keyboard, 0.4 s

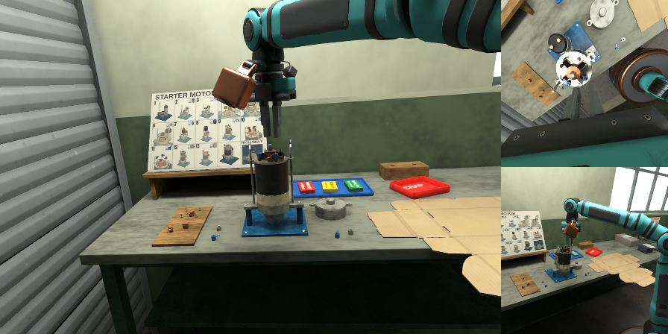R 42 121 703, 0 100 0, 87 0 -49, 15. Camera 385, -2 28 96, 100 8 0

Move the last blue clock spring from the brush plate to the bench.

> a22 f21 w9 q2
